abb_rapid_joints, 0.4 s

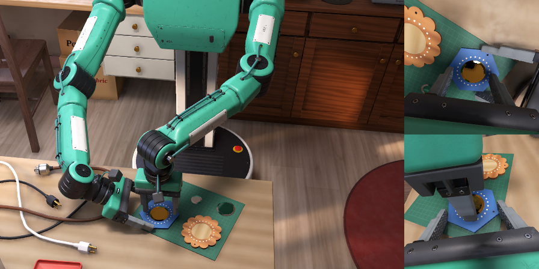R joints 65 12 -58 38 113 -75 95, 771 -27 19, -8 85 -53, 100 9 -1, 91. L joints 81 -2 -84 37 80 -86 39, 770 0 35, 0 0 -100, 0 -100 0, 66. Torso joints 552. Camera 1494 163 919, -76 -6 -65, -10 99 2
T_ROB_R: MoveAbsJ [65.0,11.8,-58.2,37.8,113.0,-74.8,94.6], vmax, fine, tool0;
T_ROB_R: g_MoveTo 90.9;
T_ROB_L: MoveAbsJ [81.2,-2.1,-84.1,36.5,79.9,-86.4,38.8], vmax, fine, tool0;
T_ROB_L: g_MoveTo 66.4;
Set_torso [551.6];

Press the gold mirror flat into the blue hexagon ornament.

T_ROB_R: MoveAbsJ [64.9,11.8,-58.1,37.9,113.0,-74.8,94.6], vmax, fine, tool0;
T_ROB_R: g_MoveTo 107.9;
T_ROB_L: MoveAbsJ [81.2,-2.0,-84.0,36.8,79.9,-86.5,38.9], vmax, fine, tool0;
